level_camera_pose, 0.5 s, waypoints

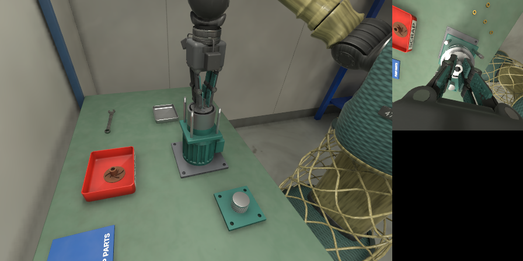R 28 246 466, 0 100 1, 93 -1 38, 15. Camera 1234, 3 61 79, 100 -5 0
R507562366500600501593499538015

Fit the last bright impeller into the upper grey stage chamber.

R507568366500600500594500533000
